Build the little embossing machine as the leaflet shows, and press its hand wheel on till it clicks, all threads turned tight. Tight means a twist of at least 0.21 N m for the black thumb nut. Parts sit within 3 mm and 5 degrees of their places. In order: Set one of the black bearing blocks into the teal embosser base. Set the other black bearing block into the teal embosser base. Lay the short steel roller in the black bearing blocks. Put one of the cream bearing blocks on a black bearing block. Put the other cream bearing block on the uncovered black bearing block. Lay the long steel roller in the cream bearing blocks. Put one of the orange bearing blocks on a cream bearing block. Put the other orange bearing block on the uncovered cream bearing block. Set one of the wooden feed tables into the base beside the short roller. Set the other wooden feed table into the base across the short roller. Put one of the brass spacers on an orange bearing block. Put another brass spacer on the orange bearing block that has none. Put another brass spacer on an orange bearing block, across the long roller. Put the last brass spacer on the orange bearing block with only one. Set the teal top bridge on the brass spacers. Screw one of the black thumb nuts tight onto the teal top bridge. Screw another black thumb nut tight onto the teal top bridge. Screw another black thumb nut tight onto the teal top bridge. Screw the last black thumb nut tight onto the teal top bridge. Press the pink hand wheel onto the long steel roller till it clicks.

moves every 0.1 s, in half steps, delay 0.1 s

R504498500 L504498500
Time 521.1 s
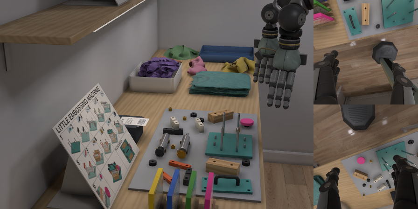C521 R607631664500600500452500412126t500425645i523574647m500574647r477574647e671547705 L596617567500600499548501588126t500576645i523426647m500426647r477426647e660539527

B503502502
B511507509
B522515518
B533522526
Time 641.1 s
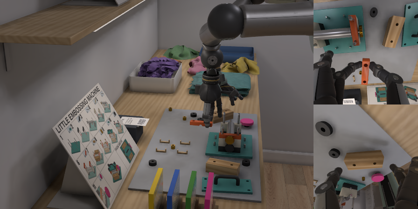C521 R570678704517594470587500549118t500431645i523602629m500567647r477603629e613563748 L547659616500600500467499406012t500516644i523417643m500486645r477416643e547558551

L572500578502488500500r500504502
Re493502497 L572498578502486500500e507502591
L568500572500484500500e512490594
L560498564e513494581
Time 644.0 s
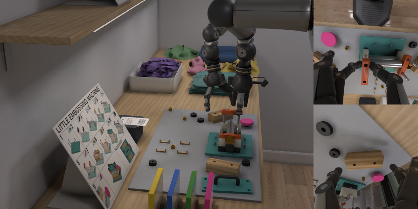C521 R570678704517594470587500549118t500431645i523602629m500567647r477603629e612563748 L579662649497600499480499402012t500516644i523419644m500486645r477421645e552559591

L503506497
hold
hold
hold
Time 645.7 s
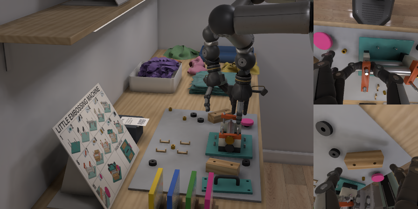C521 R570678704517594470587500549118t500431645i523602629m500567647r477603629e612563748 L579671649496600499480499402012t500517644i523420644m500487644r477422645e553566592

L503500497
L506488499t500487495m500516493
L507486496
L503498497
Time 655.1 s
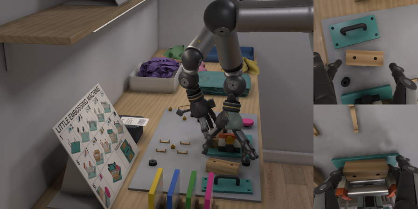C521 R551682637537593492521500598101t500439645i523578645m500558647r477578645e573569681 L556678588485594469410500543117t500569645i523397629m500433647r477397629e546558565

hold
R502502501t500518501m500474500 L504504499500498500500
Rt500501500m500500501 L506512499500494500500
Rt500499500m500501500 L506520499
L504522501500498502500
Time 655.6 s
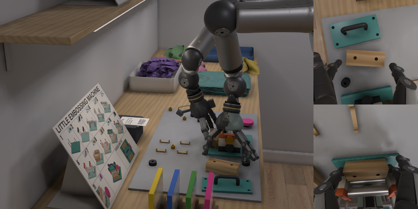C521 R551682637537593492521500598103t500439645i523578645m500559647r477578645e573569681 L557679587486594469409500541117t500569645i523397629m500433647r477397629e546559565

Rt500499500m500499500 L502520501
R504498501m500500501 L502516501t500498500m500501500
Rt500496501m500504501 L502510501500500500500t500494500m500505500
R502496500t500496501 L504506501t500491500m500508500
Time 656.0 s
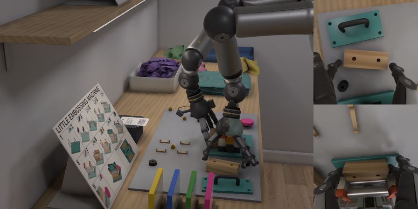C521 R551683637537593492521500598107t500436645i523578645m500561647r477578645e573569681 L557684587486594469409500540117t500568645i523397629m500433647r477397629e547563566

R498488500i500502499r500502499 Lt500493500m500503500
R495478503i500512494m500502499r500512494 Lt500494501i500501501m500511502r500502502
R489468505t500499500i500514492r500517491 Lt500483503i500504503m500530502r500506505
R487464505i500514492m500502499r500516490 Lt500471502i500507506m500549497
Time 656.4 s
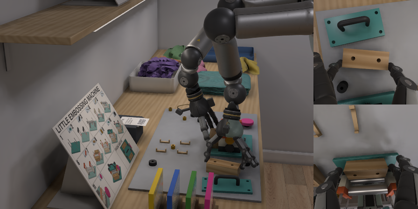C521 R550680637536593492521500598115t500432646i523581643m500565648r477581644e573568681 L557685587486594469408500540105t500562645i523398629m500439647r477397629e547564566

R490470502i500513491r500512491 Lt500469500i500506505m500549495r500506505
R494480501i500511492r500508493 L500500500t500466499i500506505m500550493r500506505
R498488500i500507494r500509492 Li500506505r500506505
Li500507505r500507505
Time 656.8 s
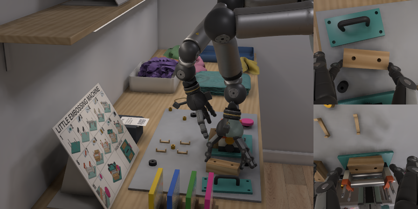C521 R547674638537593492521500598117t500431645i523598633m500566647r477595635e572564681 L557685587486594469409500540101t500560646i523404635m500442648r477404635e547564566

Ri500501499
Rr500504496
Rr500504496 Lt500469499i500503502m500549494r500503502
Ri500504496 Lt500470500m500548495r500503502
R503500503t500501499i500503497m500499499r500503497 L502498500t500471500m500546495
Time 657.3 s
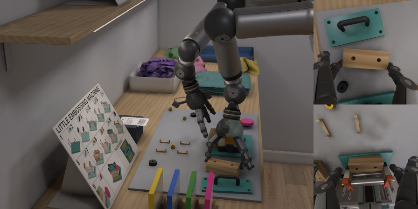C521 R547674638537593492521500598117t500432646i523600632m500566647r477600632e572564681 L557685587486594469409500540101t500560646i523411640m500441648r477411640e547564566

R499500515502502501500t500505499m500496499 L502488500
R493500532505508503500t500508500m500493500 L502476500t500472500m500545496
R485502559505514505500t500510500m500491500 L502468501500504500500m500544496
R480506581508520508500t500509500m500489500 L505464503500510498500
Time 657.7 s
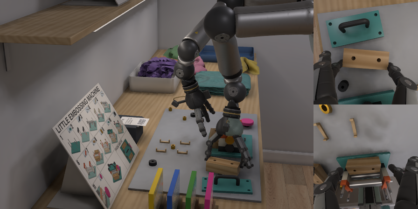C521 R546674641536593493524498597109t500436645i523600632m500562646r477599632e573563683 L557682587486594469408500540101t500560646i523413641m500441648r477414642e546562565

R475508596511524510500t500508500m500488500 L505444505501520498500
R473508601511524510500t500506500m500488500 L508422506503528495500
R473508601509524512500t500506500m500489500 L516410515503536495500e505422485
R471508601509526512500t500507500m500489500e517512554 L526408525503542495500
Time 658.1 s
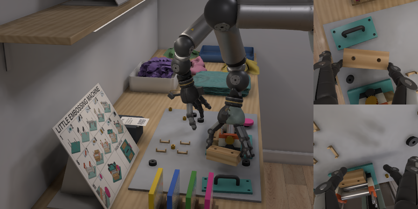C521 R540676661529596494540494592087t500445645i523600632m500549647r477599632e575563695 L558671588484595473415501553101t500560646i523413641m500441648r477414642e546552561

R473508603509526512500t500508500m500488500e519520553 L538418538503546497500m500545495
R473510603509526512500t500509500m500488500 L547434551503548497500
R471508603509526512500t500509500m500488500 L556452563502550500500
R471508601507526513500t500509500m500488500 L564470571502552500500
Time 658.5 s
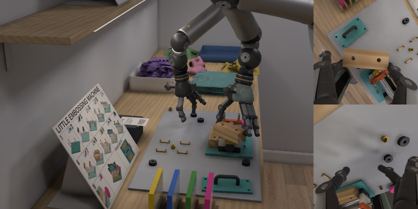C521 R533678684519598496558492581066t500452645i523600632m500536647r477599632e579565707 L565653596479596483438500579101t500560646i523413641m500441648r477414642e549538564

R471510602507526513500t500508500m500490500 L569486576502550500500e521490598
R472508599505526511500t500509500m500495500 L567498575500546502500e535480615
R470506600505526513500t500510500m500496500 L564510569501548504500m500544496e541490614
R473508595505524513500t500512500m500498500e511534512 L557520560501548506500e534516593
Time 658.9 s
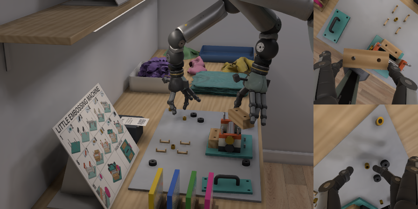C521 R526681703511599498571494570047t500460645i523600632m500525647r477599632e582567715 L576649611474596492467499595101t500560646i523413641m500441647r477414642e554534587

R478506579505520511500t500512499 L549534552501542504500e526544574
R484504561504516507500t500507498i500502498m500489497r500503498 L543546543501534504500e521560563
R486500538503512505500t500502500i500503497m500499500r500504497 L530550530501528504500e517560547
R495500522501508504500t500503500m500502500 L521552520501524504500e515554536
